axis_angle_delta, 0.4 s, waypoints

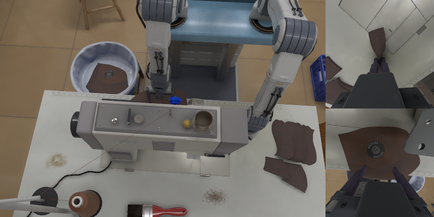R 551 -205 47, 0 0 -100, 0 -100 0, 80. L 680 127 14, 0 0 -100, -68 -73 0, 9. Camera 1018 -156 1122, -37 -3 -93, -7 100 -1

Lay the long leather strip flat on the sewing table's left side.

right position: 0.0 0.0 0.0
left position: 1.9 1.2 2.7; rotation: 0.00 -0.01 1.00 7.6; gripper: 1.4
